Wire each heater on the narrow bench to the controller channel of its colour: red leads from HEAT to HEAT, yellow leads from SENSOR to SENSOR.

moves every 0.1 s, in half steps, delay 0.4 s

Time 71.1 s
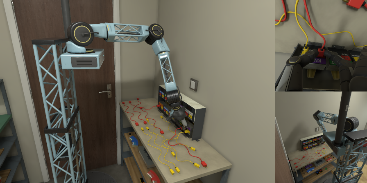C520 R586668527534593517457500590015t500480675i530626656m500518677r470618663e529506567

R501500498t500506502m500500502
Rt500511502i500503497m500498501
Ri500504496
Rt500502500m500499500
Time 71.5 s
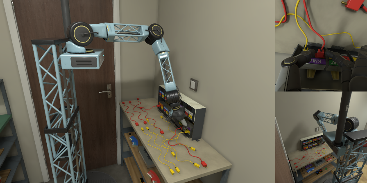C520 R585668527534593517456500590035t500468674i530625657m500526676r470618663e529506567

Rt500497500
Rt500495500
hold
R498498499t500503500i500499500r500507494
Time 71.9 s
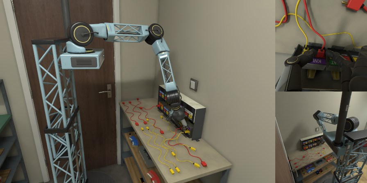C520 R585668527534593517456500590027t500475676i530625657m500525678r470618663e529506566

R491492500m500496501
R480484499t500507498i500499501m500492498r500505496
R466478500500496500500t500502499i500503497m500500501r500503497
R451476508501490498500m500499500
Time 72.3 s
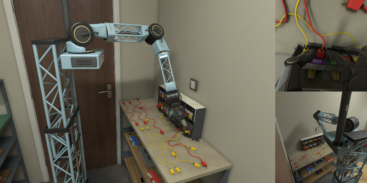C520 R585668527534593517456500590029t500472676i530625656m500525678r470618663e529506566

R432478521501484498500t500499501i500504496
R420484535501482498500i500505496
R415488557502480496500e462502564
R417492576502480496500i500504496e451502576
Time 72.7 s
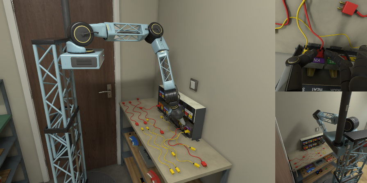C520 R579665527534593518454500589020t500478675i530621660m500521677r470624658e527503570

R429496591501480498500i500501499
R444496602501480498500
R465494608503480499500
R483498613503482499500
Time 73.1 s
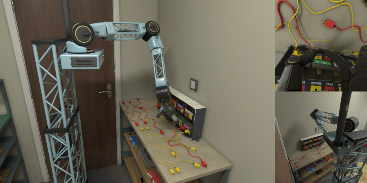C520 R564662534533592522444500583022t500476676i530624658m500521678r470625657e521502579

R503500615503482499500e458488546
R514502614503480499500
R521508597503480499500
R526512575504480497500
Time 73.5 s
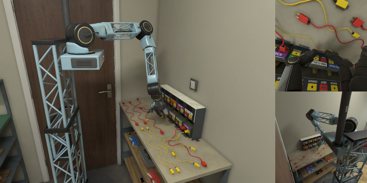C520 R552660556531591528432500574022t500476676i530625657m500521678r470625657e510500594

R527516553504480497500
R521522538503482499500
R515522524503486499500
R509520514503490499500
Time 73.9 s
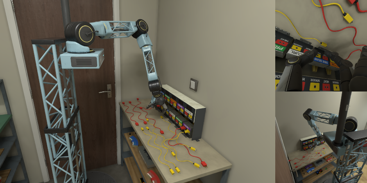C520 R553661580527590533423500563022t500476676i530625657m500521678r470625657e502498602

R503516504
R502512501
hold
R501504498
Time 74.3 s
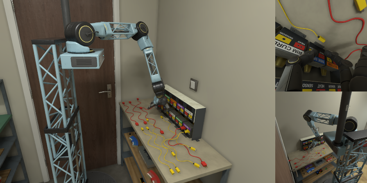C520 R558665589523589538415500552022t500476676i530625657m500521678r470625657e503502602

hold
hold
hold
R499510497
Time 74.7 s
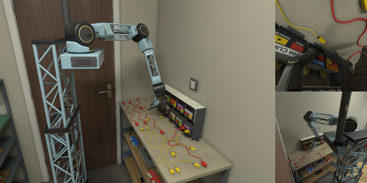C520 R559668590523589539414500551022t500476676i530625657m500521678r470625657e504505601

R500522496500502500500
R501528494500504500500
R500526496500504500500
R499526497500504500500
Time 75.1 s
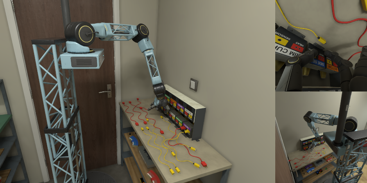C520 R559669590523589539414500551022t500476676i530625657m500521678r470625657e504505601

R498526499
R500520500
R501512498
R493510496m500501501
